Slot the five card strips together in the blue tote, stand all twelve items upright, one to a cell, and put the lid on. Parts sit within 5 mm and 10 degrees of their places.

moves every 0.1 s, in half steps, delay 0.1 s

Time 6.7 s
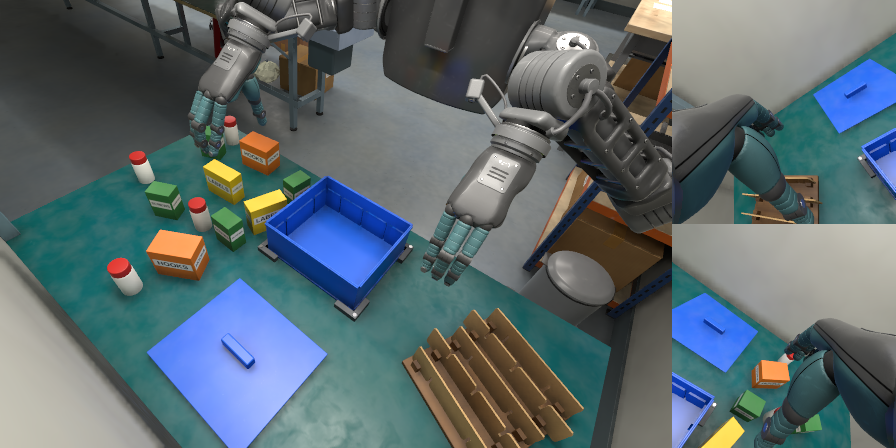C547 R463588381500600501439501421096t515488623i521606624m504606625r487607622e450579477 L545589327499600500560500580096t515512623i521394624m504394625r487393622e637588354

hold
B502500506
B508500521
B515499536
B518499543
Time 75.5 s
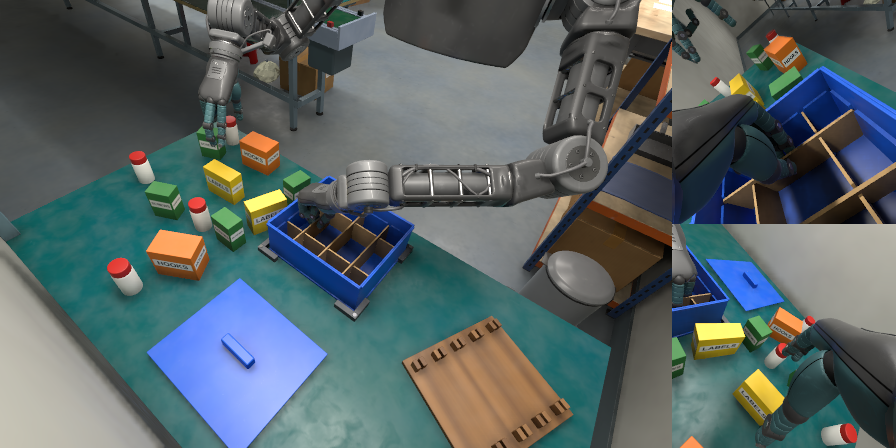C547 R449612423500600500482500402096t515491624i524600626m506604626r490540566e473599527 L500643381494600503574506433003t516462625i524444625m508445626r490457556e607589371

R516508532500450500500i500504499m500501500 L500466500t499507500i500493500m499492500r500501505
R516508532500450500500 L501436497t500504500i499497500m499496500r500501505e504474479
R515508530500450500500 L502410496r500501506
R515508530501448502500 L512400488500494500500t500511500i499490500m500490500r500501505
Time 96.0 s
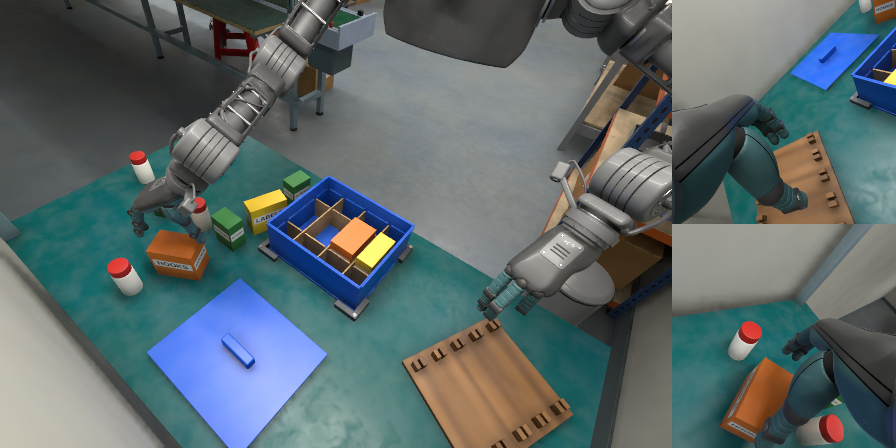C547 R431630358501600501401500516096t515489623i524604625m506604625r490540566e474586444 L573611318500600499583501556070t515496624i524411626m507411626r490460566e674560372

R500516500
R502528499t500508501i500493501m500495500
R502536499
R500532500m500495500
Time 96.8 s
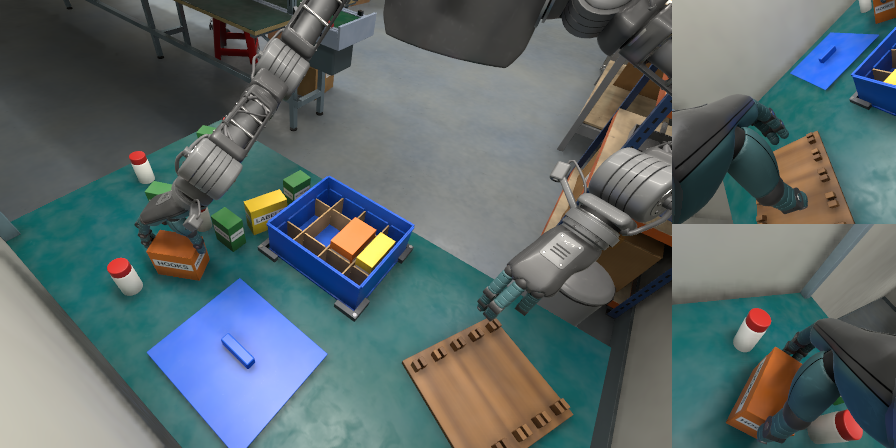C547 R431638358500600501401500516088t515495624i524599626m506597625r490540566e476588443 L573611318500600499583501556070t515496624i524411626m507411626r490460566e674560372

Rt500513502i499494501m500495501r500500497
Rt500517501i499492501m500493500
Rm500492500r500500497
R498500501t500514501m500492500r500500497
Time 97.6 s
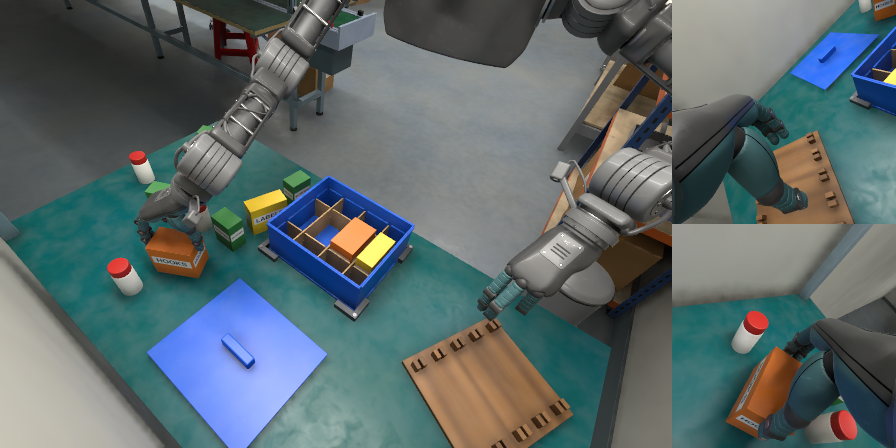C547 R431632358500600501401500515083t515499625i523597626m506596625r490540559e475587444 L573611318500600499583501556070t515496624i524411626m507411626r490460566e674560372

R530404508500488500500
R555412514500478500500i500494501r500501498
R577432520500470500500
R593458525502464499500
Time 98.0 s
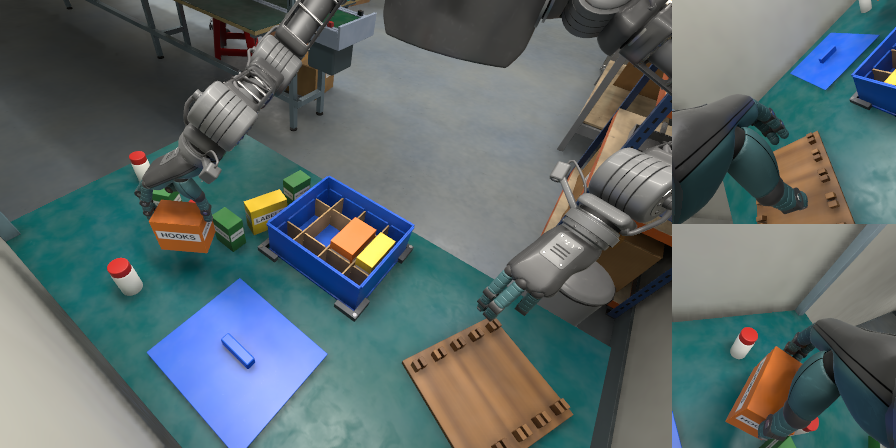C547 R442614361500600500400500500083t515499625i524597626m506596625r490542557e471589449 L573611318500600499583501556070t515496624i524411626m507411626r490460566e674560372

R603478526502460499500r500501499
R606494526502458499500
R608502527502456499500e502528538
R608504527502456499500e502524536
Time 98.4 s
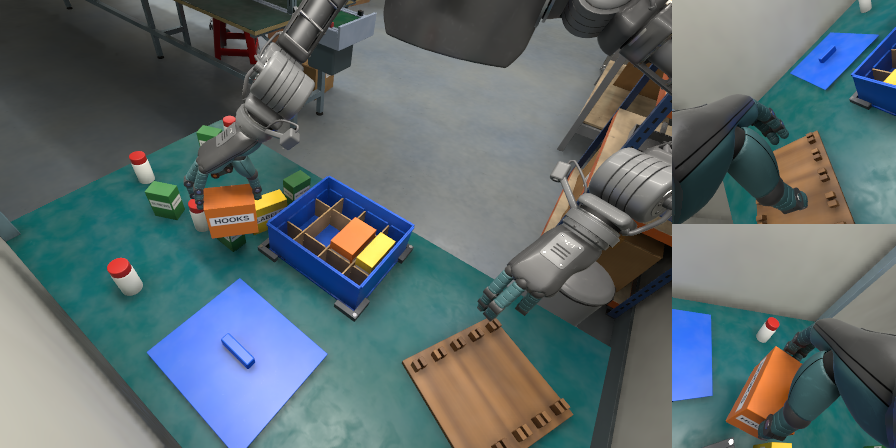C547 R465611367500600501405500469083t515499625i524597626m506596625r490542556e472596458 L573611318500600499583501556070t515496624i524411626m507411626r490460566e674560372

R606504526499456498500e506522531
R607504525499458498500e511520526
R608504527502458499500e511518519
R606504526502458499500e511516515
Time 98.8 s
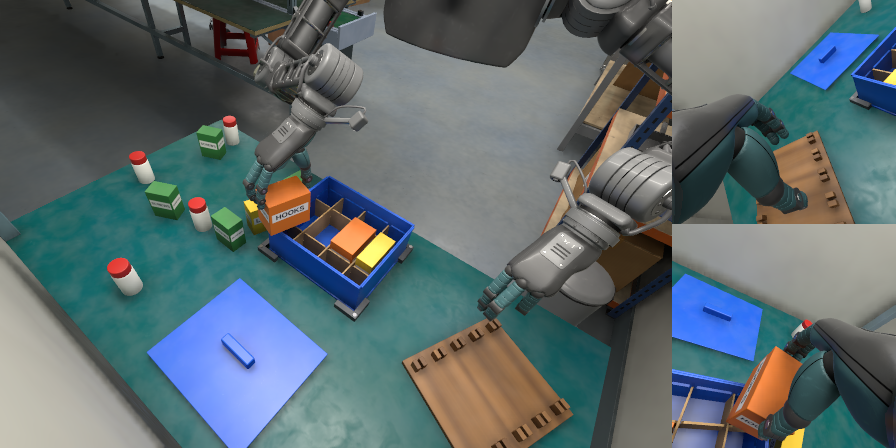C547 R489612373500600501420500440083t515499625i524597626m506596625r490543556e474601464 L573611318500600499583501556070t515496624i524411626m507411626r490460566e674560372

R597504524502460499500
R576502518500470500500
R551500512499480498500
R524500505501490497500
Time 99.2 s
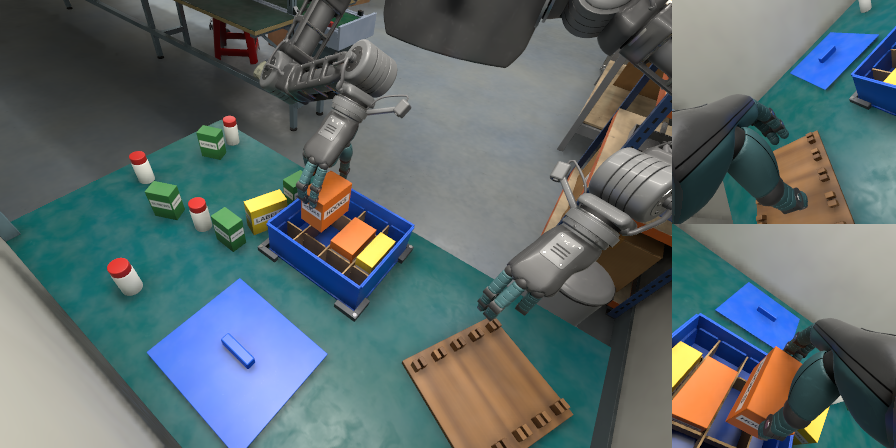C547 R506613378500600501436500423083t515499625i524596626m506596625r490543556e476603466 L573611318500600499583501556070t515496624i524411626m507411626r490460566e674560372

hold
R499500498500500500500
hold
hold
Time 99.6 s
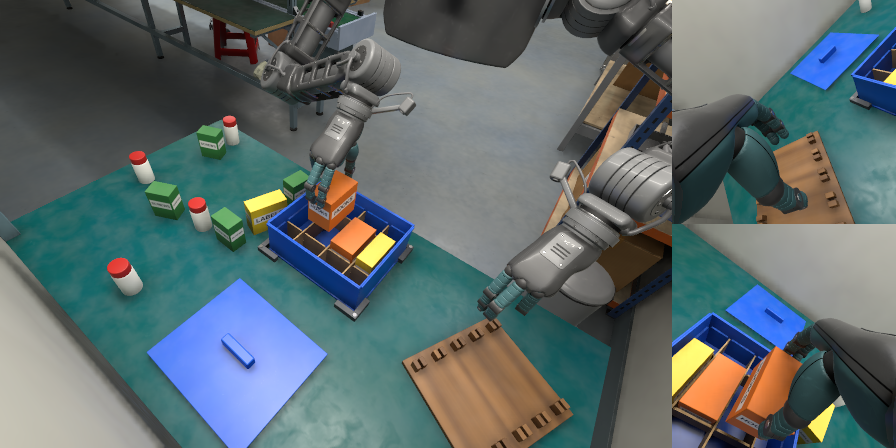C547 R507613378500600501437501422083t515499625i524596626m506596625r490543556e476603465 L573611318500600499583501556070t515496624i524411626m507411626r490460566e674560372

R497506499
R497514499501502502500
R500526500
R500534500
R501540502
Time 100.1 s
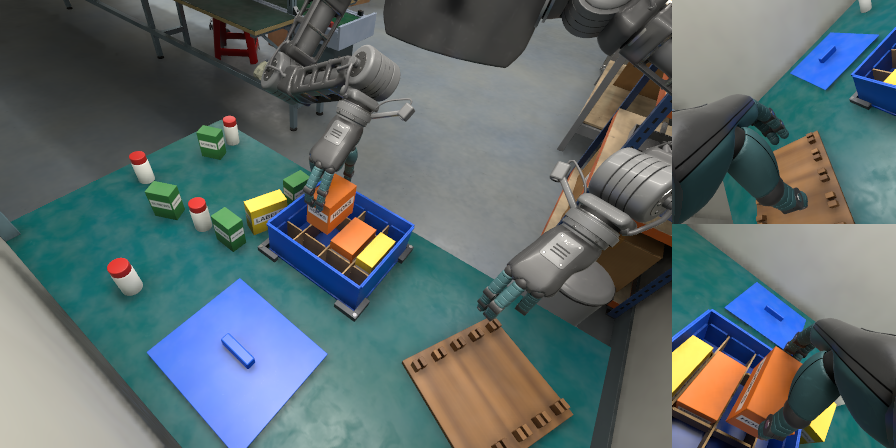C547 R506618378499600502437501423083t515499625i524597626m506596625r490543556e477604467 L573611318500600499583501556070t515496624i524411626m507411626r490460566e674560372

R500542500
R500546500
R500546500
R500542500e497502515
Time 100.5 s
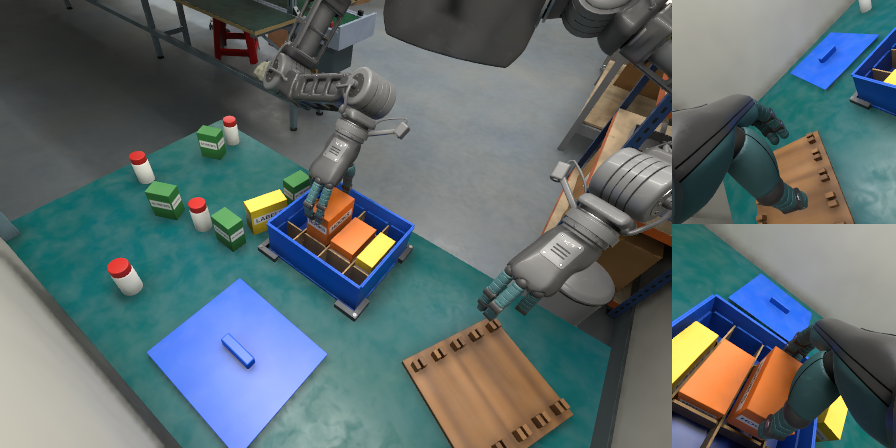C547 R507627378499600502437501422083t515499625i524596626m506596625r490543556e478606472 L573611318500600499583501556070t515496624i524411626m507411626r490460566e674560372

R500538500e495502512
R498532501
R500526500t499509501i500496501m500495500
R500516500t500502500i500499500m500499500
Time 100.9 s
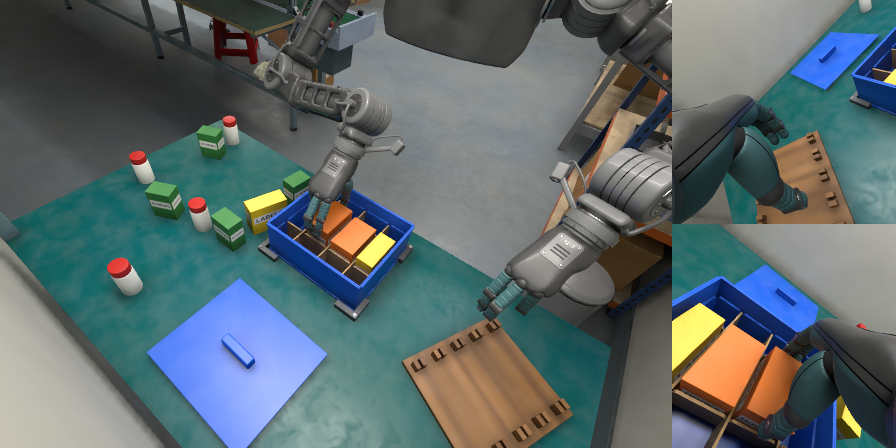C547 R506635378499600502437501423083t515499625i524597626m506596625r490543556e477607474 L573611318500600499583501556070t515496624i524411626m507411626r490460566e674560372

R500508500t500499500i500502500m500502500
Rt500497500i500504500m500504500
R500500500t500494500i500502500m500507500r500500501
Rt500493499i500505499r500499505
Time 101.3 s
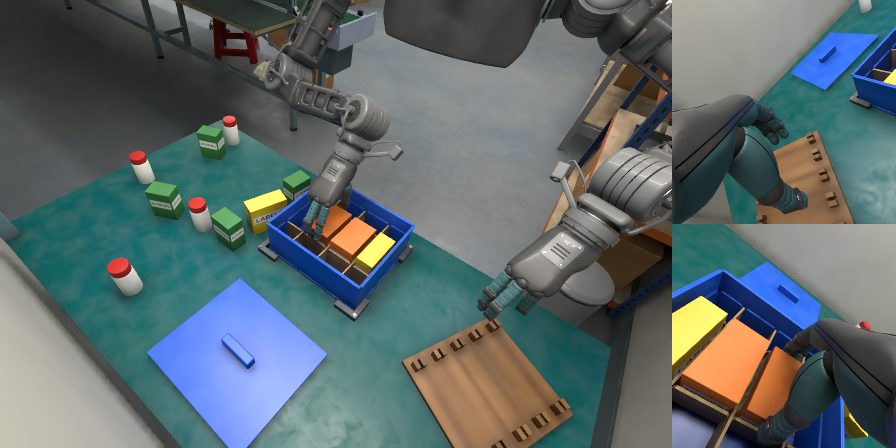C547 R506637378499600502437501423091t515494624i524600626m506601625r490543556e477607474 L573611318500600499583501556070t515496624i524411626m507411626r490460566e674560372

Rt500496499i500503499m500503500r500498506
R500496500r500498507
R500478500r500499505
R496458500t500499500i500501500m500501500
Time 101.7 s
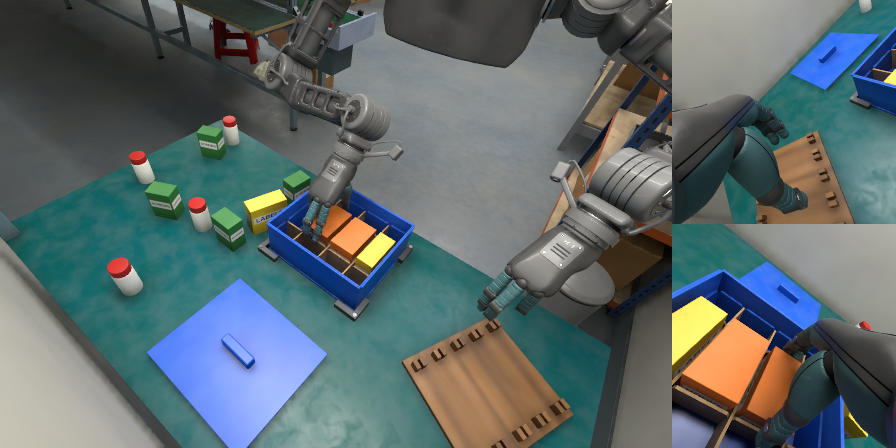C547 R506636378499600502437501423096t515491624i524603625m506604625r490540563e477607474 L573611318500600499583501556070t515496624i524411626m507411626r490460566e674560372

R479442508500506500500r500500502
R456442516500512500500
R431464524500518500500
R414488531500522500500e467488538
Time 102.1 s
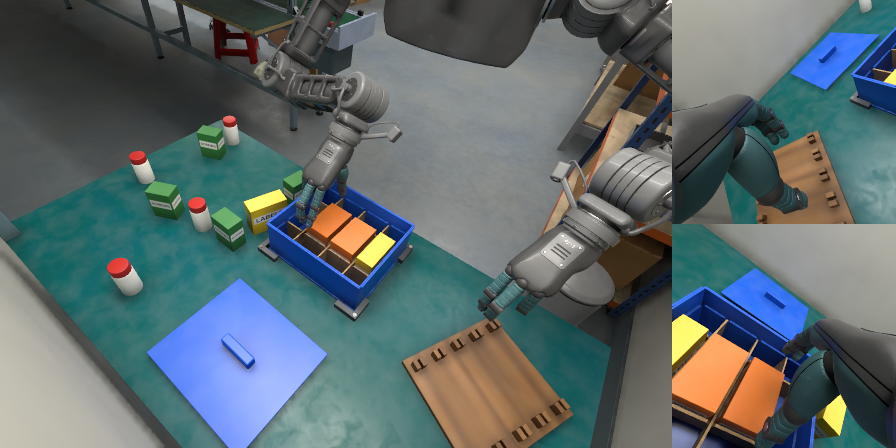C547 R500625380499600501432500426096t515489624i524604625m506605625r490540566e474605475 L573611318500600499583501556070t515496624i524411626m507411626r490460566e674560372

R407500535500526500500e465486543
R406502534500526500500
R410506532500524500500
R423512526500520500500
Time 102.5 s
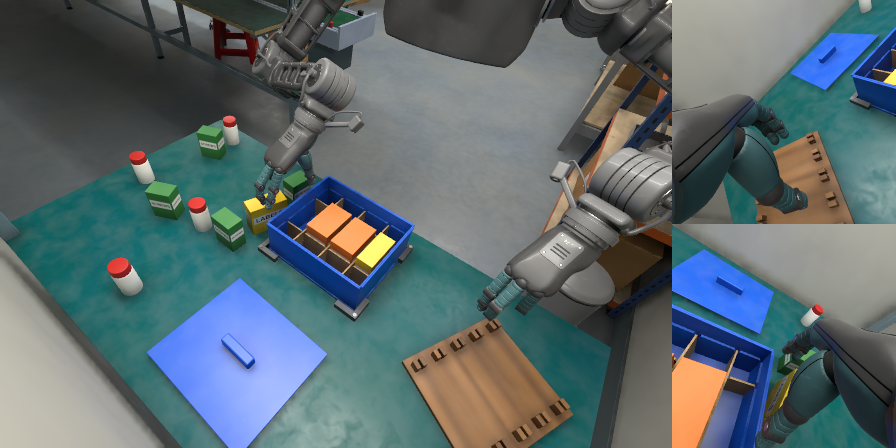C547 R480624387500600501420501440096t515490624i524604625m506605625r490540566e467602485 L573611318500600499583501556070t515496624i524411626m507411626r490460566e674560372

R453526518500514500500
R480532509
R495520503
hold
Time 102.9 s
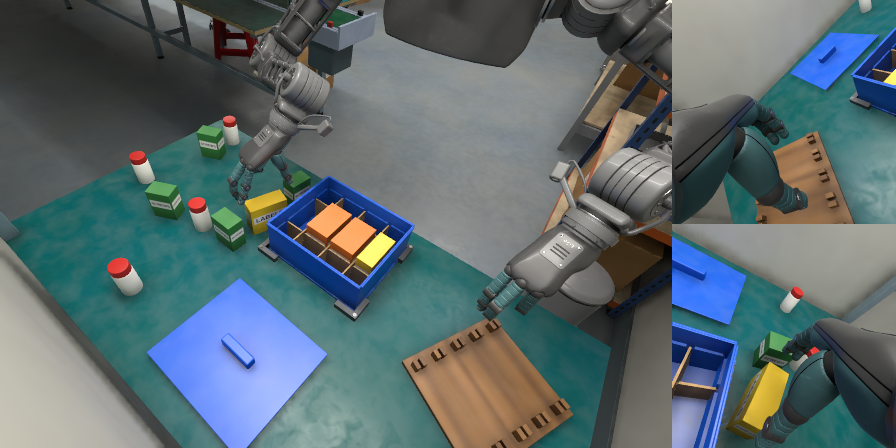C547 R471630391500600501415501447096t515490624i524604625m506605625r490540566e466602489 L573611318500600499583501556070t515496624i524411626m507411626r490460566e674560372

R499500498
hold
R502504499
R500518500
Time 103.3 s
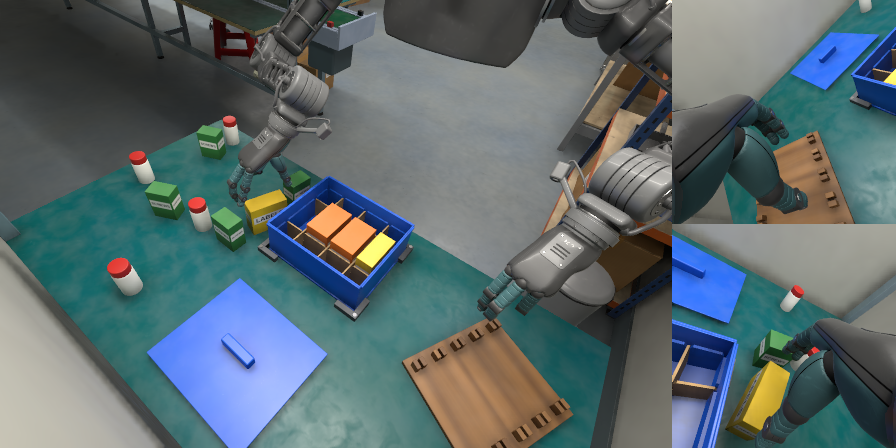C547 R471630391500600501415501447096t515490624i524604625m506605625r490540566e466602489 L573611318500600499583501556070t515496624i524411626m507411626r490460566e674560372

R500530500t500504501i500495501m500495500
R502534499
R502530499t500506501i500495500m500495500
R500520500t500505500i500496500m500495500
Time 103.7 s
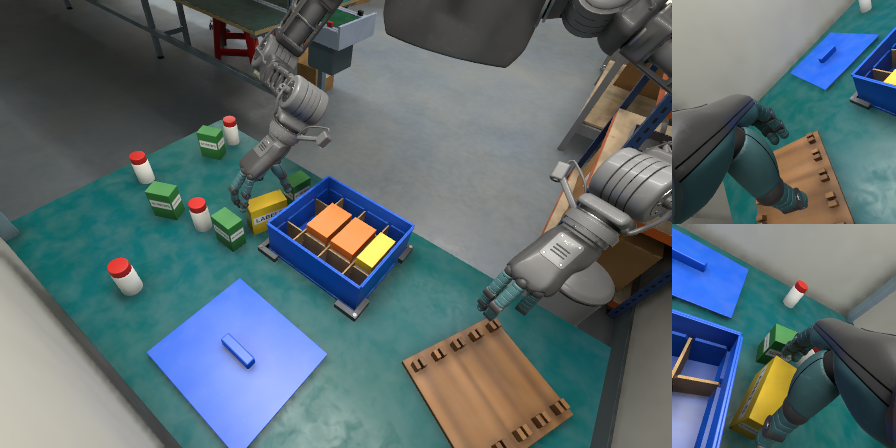C547 R471636391500600501415501447092t515493624i524599626m506600625r490540566e468603491 L573611318500600499583501556070t515496624i524411626m507411626r490460566e674560372

R500510500m500495500
Rt500498500i500501500m500495500
Rt500502501i500499500m500499500
Rt501509501i500497500m500498500r500500499
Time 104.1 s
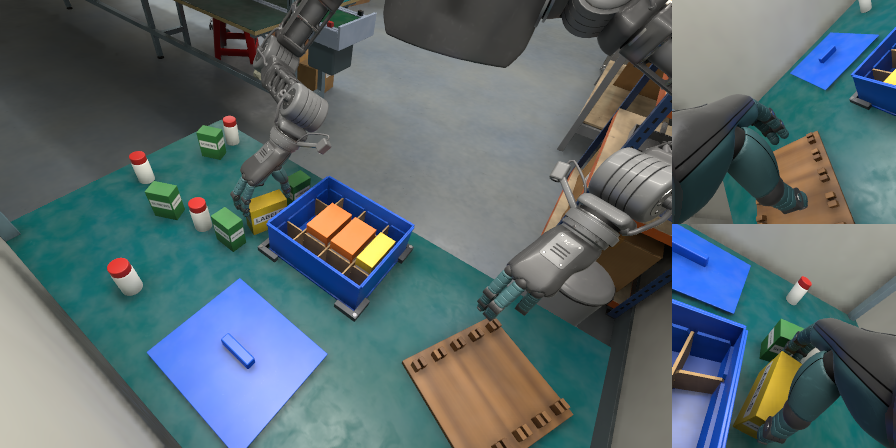C547 R471638391500600501415501447088t515494624i524598626m506596625r490540566e468604491 L573611318500600499583501556070t515496624i524411626m507411626r490460566e674560372

Rt501516502i499494501m500496500r500500497
Ri499494501m500494500
Rt500513501i499493501m500493500r500500497
R498494501r500500497
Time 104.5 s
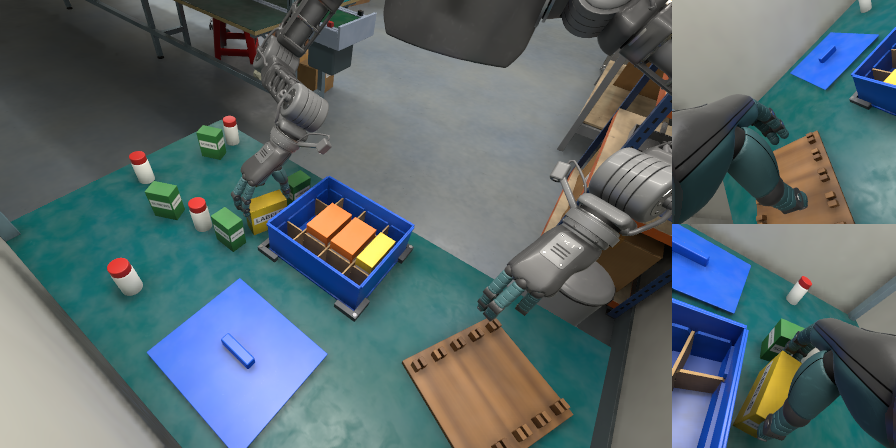C547 R471638391500600501415501447083t515498625i524597626m506596625r490540563e468604491 L573611318500600499583501556070t515496624i524411626m507411626r490460566e674560372

R498474501t499512501i500493501e490492494
R500446500r500500497e486488487
R502416499e485486479
R511402496500496500500t500512501r500501497e486486469
